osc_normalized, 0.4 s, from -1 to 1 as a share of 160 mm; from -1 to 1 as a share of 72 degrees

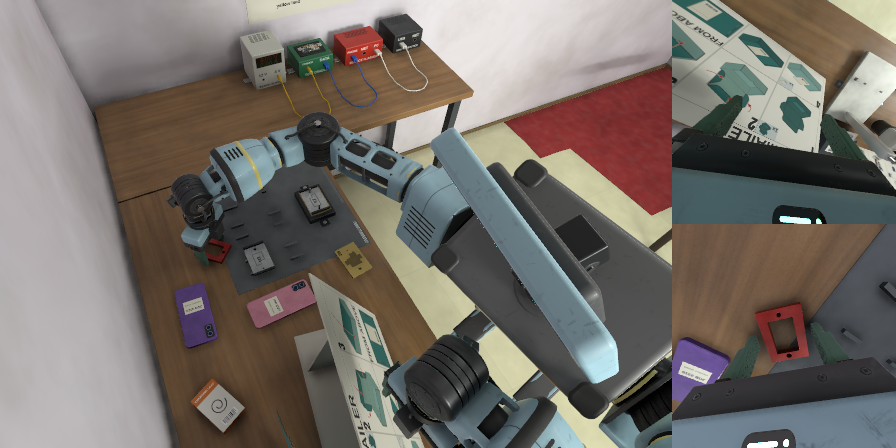R 497 -609 16, -2 -1 -100, -82 -58 2, 72. L 431 23 267, 0 0 -100, 0 100 0, 110. Base. Camera 639 82 984, -37 -47 -80, -81 59 2

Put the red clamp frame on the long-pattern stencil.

[0.002, -0.001, -0.006, 0.000, 0.000, 0.000, 0.11, 0.000, 0.000, 0.000, 0.000, 0.000, 0.000, -1.00, 0.000, 0.000, 0.000]
